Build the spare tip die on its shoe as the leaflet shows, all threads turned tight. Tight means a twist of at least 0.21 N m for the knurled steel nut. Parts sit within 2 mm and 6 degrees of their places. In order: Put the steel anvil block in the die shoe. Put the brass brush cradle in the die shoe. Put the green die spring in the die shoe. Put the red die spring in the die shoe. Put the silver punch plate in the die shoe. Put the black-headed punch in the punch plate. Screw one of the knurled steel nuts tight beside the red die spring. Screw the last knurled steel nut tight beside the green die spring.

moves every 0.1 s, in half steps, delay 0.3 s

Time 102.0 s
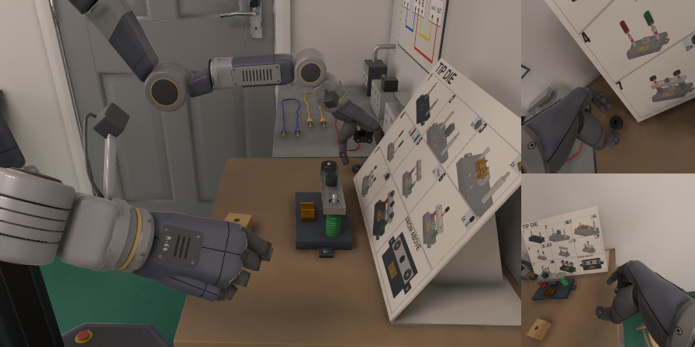C527 R493579358523567571595500469032t515515625i515579625m506544574r490540566l479539560e415578385 L554609481500600500400500496044t515483624i524424625m506424625r490460566l478461559e450565488

L499506501t500496500i500505500m500505500
L499504501t500496500i500505500m500505500
Lt500495500i500505500m500504500
Lt500495500i500505500m500505500
Lt499500500i500500499m500505500
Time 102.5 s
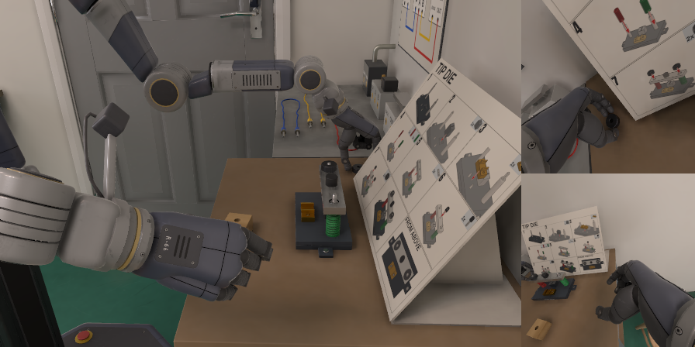C527 R493579358523567571595500469032t515515625i515579625m506544574r490540566l479539560e415578385 L554612481500600500400500496030t515477625i524432625m506431625r490460566l478461559e450566488

Lt500498499i500502499m501500500
Lt500492498i499504499m500501499r500500499
Lt501488498i499505500m500502499r500500497l501499498
Lt501490498i499505499m499503499
L497496500m500504499r500500497l501499497
